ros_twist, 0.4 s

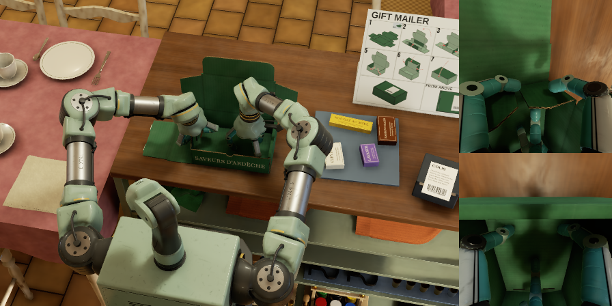R 589 -63 17, -1 0 -100, -88 47 1, 79, tips 0 -47 146, 43 24 147, -40 24 146. L 614 109 39, 43 1 -90, 77 52 38, 47, tips 0 31 132, 29 -17 133, -27 -16 133. Base. Camera -602 -294 1555, 60 15 -79, 21 -98 -3

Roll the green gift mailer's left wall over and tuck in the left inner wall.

right_twist: {linear: {x: 0.000, y: 0.000, z: 0.000}, angular: {x: 0.00, y: 0.00, z: 0.00}}
right_gripper: {position: 0.083}
right_thumb: {thumb_x: 0.000, thumb_y: -0.002, thumb_z: -0.001}
right_index: {index_x: -0.003, index_y: 0.000, index_z: -0.001}
right_middle: {middle_x: -0.003, middle_y: 0.000, middle_z: 0.002}
left_twist: {linear: {x: -0.051, y: 0.039, z: 0.091}, angular: {x: -0.04, y: 0.60, z: 0.00}}
left_gripper: {position: 0.046}
left_thumb: {thumb_x: 0.000, thumb_y: 0.000, thumb_z: 0.000}
left_index: {index_x: -0.005, index_y: 0.005, index_z: -0.001}
left_middle: {middle_x: 0.000, middle_y: 0.000, middle_z: 0.000}
cmd_vel: {linear: {x: 0.000, y: 0.000}, angular: {z: 0.000}}
